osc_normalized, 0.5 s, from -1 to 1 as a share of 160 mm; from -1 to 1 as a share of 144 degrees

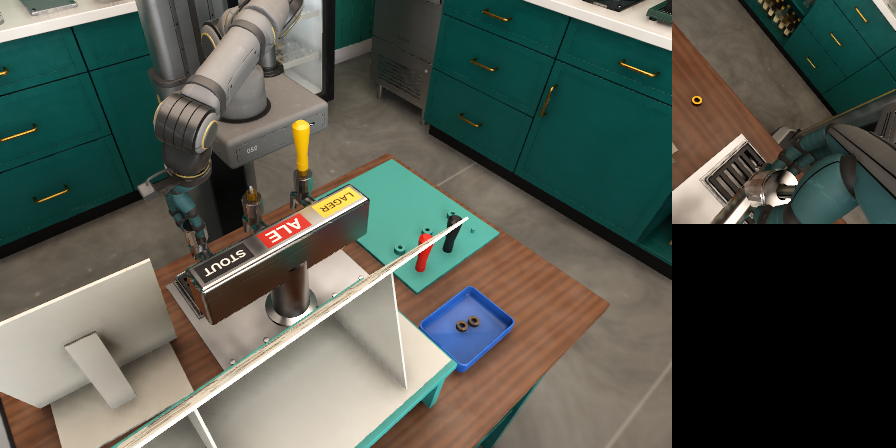R 416 -295 206, 32 1 -95, -95 -5 -32, 31, tips 12 16 104, 20 59 105, 5 61 105. Base. Camera 968 -458 747, -54 46 -71, 63 77 2

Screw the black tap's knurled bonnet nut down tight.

[0.001, 0.002, 0.000, -0.001, 0.001, -0.050, 0.60, 0.000, 0.000, 0.000, 0.000, 0.000, 0.000, 0.000, 0.000, 0.000, 0.000, 0.000, 0.000]
